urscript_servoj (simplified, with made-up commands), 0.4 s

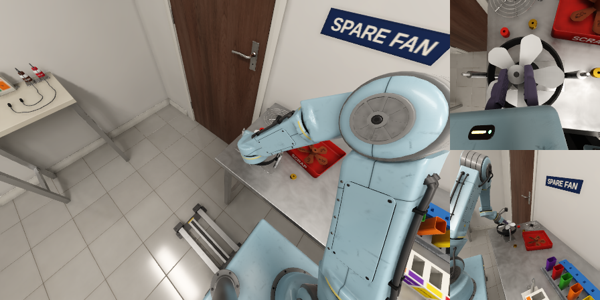R joints -38 33 28 124 -121 60 -54, 406 381 125, 75 12 -66, 15 -99 0, 27. Torso joints 485. Camera -7 232 661, 42 38 -83, 67 -74 0
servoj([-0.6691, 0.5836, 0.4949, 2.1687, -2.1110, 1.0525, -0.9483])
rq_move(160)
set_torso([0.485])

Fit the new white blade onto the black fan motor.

servoj([-0.6791, 0.6186, 0.4828, 2.1746, -2.1567, 1.0692, -0.9060])
rq_move(255)
